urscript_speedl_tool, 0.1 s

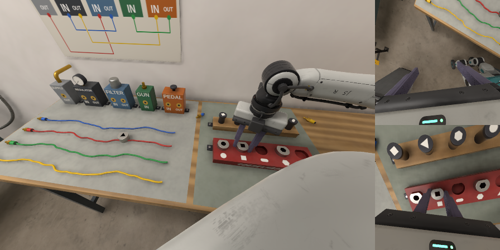R 203 396 274, 0 100 0, 89 0 -46, 41. L -557 155 -42, 0 100 0, 88 0 47, 128. Base. Head -28 46. Camera 436, 0 72 69, 100 0 0

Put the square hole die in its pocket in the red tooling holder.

speedl(in_tool([0.000, 0.000, 0.000, 0.00, 0.00, 0.00]), a=5) # right
rq_move(131) # right
speedl(in_tool([0.000, 0.000, 0.000, 0.00, 0.00, 0.00]), a=5) # left
rq_move(0) # left
set_base([0.000, 0.000, 0.00])
set_head([0.00, 0.00])
